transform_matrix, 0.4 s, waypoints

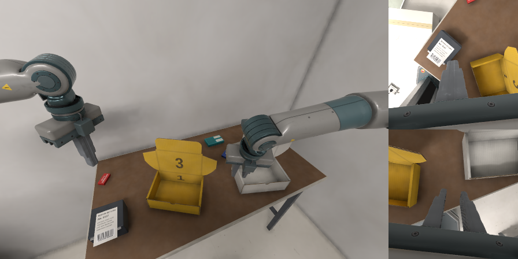R 476 -199 227, 25 -6 -97, -21 -98 0, 28. L 469 283 346, -1 9 -100, 91 -41 -5, 0. Base. Camera 141 -3 705, 79 -6 -61, -8 -100 0
right matrix: 0.944 -0.212 0.254 0.476 -0.204 -0.977 -0.058 -0.199 0.261 0.003 -0.965 0.227; gripper: 0.028
left matrix: 0.413 0.911 -0.013 0.469 0.908 -0.410 0.088 0.283 0.075 -0.048 -0.996 0.346; gripper: 0.000
base: 0.000 0.000 0.000

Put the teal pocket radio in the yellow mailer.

right matrix: 0.943 -0.212 0.255 0.475 -0.204 -0.977 -0.058 -0.199 0.261 0.002 -0.965 0.227
left matrix: 0.413 0.911 -0.013 0.469 0.908 -0.410 0.089 0.284 0.076 -0.049 -0.996 0.346
base: 0.044 -0.098 -0.126
